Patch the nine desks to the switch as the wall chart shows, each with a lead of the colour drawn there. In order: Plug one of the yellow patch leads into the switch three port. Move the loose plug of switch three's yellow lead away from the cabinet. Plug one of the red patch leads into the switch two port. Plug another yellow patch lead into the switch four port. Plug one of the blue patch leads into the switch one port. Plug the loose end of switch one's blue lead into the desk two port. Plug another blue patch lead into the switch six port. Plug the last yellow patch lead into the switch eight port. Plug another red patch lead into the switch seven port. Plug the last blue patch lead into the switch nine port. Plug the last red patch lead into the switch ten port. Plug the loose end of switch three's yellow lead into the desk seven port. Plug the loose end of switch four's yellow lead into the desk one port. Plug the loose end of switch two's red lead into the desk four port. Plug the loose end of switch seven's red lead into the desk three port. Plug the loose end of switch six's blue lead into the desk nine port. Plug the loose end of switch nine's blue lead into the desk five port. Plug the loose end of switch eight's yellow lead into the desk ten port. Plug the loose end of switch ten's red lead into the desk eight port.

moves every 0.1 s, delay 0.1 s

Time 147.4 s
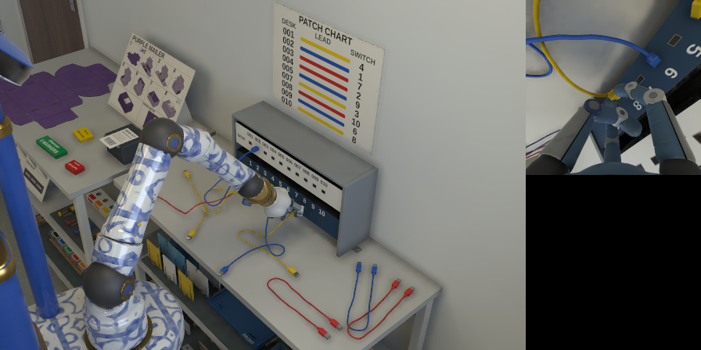C537 R525801610548576544555435553019t500527599i512503643m487504643e447696549

hold
hold
R502503502499503502500
R505500505499505503500
R508496505500504501500
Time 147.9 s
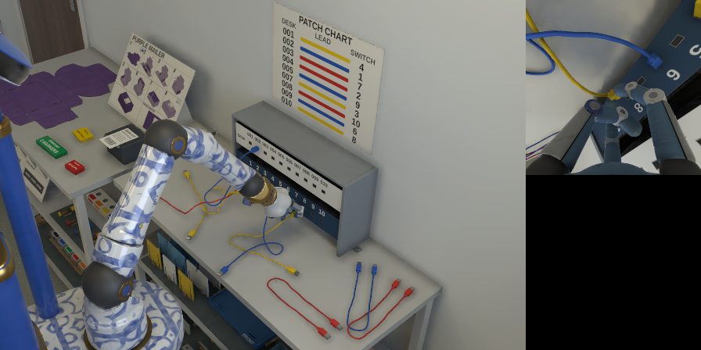C537 R525802611547577542557437552019t500527599i512503643m487504643e450696548

R506496504
R504499505t500501501
R507500505t500501502
R505500503
hold
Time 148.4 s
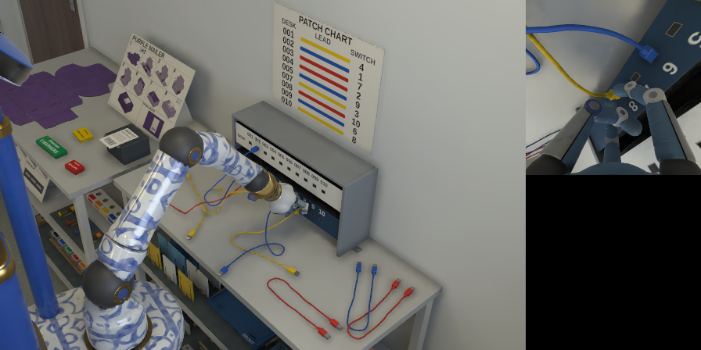C537 R528801613548577541559437551019t500528601i512501642m488502643e459697542

hold
hold
R501501501500501500500
R501501502500502499500
R503501503501502498500
